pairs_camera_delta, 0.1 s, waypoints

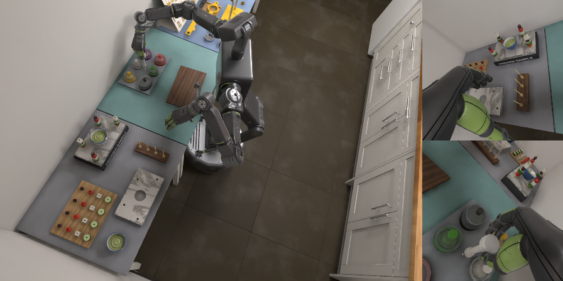R -431 -544 1767, -11 41 91, -12 90 -42, 27, tips 15 27 124, 25 68 125, 6 68 125, -11 43 56, -22 42 51. L -152 -92 1353, -12 40 91, 98 -11 18, 96, tips 15 12 123, 21 -106 124, 4 -106 125, -13 -107 122, -28 -104 102. Base. Camera 1593, 12 -41 -91

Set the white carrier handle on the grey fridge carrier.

R: position x=-2 y=+8 z=+17 rotation rx=+0.0 ry=-0.3 rz=+0.5 grip=-14 thumb thumb_x=+4 thumb_y=+32 thumb_z=-12 index index_x=-3 index_y=-18 index_z=-6 middle middle_x=+0 middle_y=-16 middle_z=-6 ring ring_x=+0 ring_y=+0 ring_z=+0 little little_x=+0 little_y=+0 little_z=+0 | L: position x=+0 y=+0 z=+0 rotation rx=-0.2 ry=+0.1 rz=-0.1 | base forward=+0 left=+0 turn_left=-0.1
